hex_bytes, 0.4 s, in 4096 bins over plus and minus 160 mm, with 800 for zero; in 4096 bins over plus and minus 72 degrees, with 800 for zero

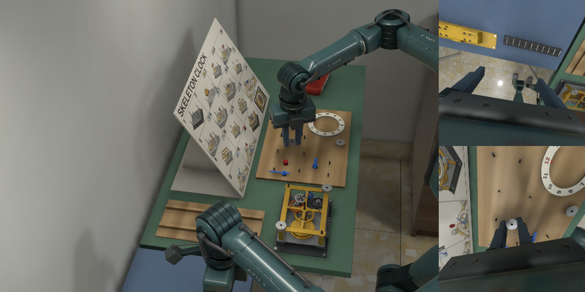R 122 1092 1188, 0 100 1, 98 -1 20, 22. L -51 967 634, 0 100 0, 22 0 97, 110. Base. Camera 1139, -4 68 73, 100 7 0

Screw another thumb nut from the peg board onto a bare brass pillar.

44D77A64F8027FB42EFF9800800800800800800000800800800
